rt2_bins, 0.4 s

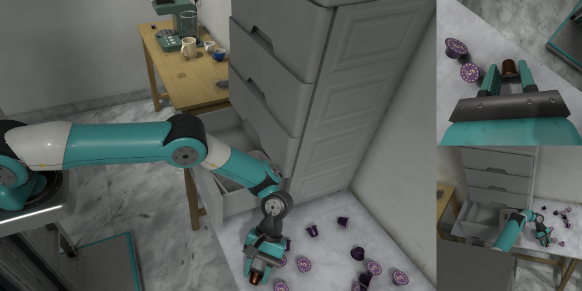R 681 -374 -4, -44 -44 -78, -71 71 0, 36. Camera 476 -636 748, 26 68 -69, 93 -36 0

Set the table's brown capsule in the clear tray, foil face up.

0 129 132 161 124 126 125 164
